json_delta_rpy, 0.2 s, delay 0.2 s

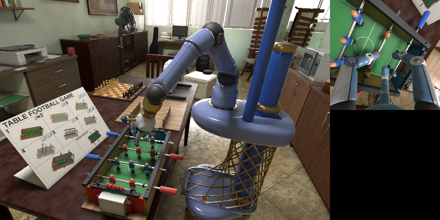R 413 416 128, 35 -10 -93, 6 -99 13, 38, tips 0 -27 147, 23 14 147, -23 13 146. Base. Camera 128 1042 620, 23 -86 -45, -96 -27 3

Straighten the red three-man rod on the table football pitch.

{"arm": {"position": {"x": 0.4, "y": 0.6, "z": -2.7}}}
